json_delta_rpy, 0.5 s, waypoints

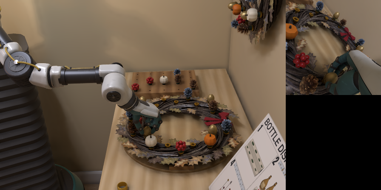R 450 -637 55, 0 0 -100, 100 0 0, 18, tips 16 29 124, 24 62 125, 5 63 124, -10 42 56, -22 42 51. Base. Camera 90 -1549 721, 32 82 -47, 92 -39 -6

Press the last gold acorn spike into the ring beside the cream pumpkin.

{"arm": {"position": {"x": 0.9, "y": -0.1, "z": 0.1}, "rotation": {"roll": -0.1, "pitch": -0.2, "yaw": 0.0}, "grip": 0.26, "thumb": {"thumb_x": 0.0, "thumb_y": -5.0, "thumb_z": 0.3}, "index": {"index_x": 0.5, "index_y": 4.5, "index_z": 0.4}, "middle": {"middle_x": 0.0, "middle_y": 5.2, "middle_z": 0.2}, "ring": {"ring_x": -0.2, "ring_y": 0.3, "ring_z": -0.1}, "little": {"little_x": 0.7, "little_y": -0.8, "little_z": 0.6}}, "base": {"forward": -0.2, "left": 0.1, "turn_left": 0.0}}
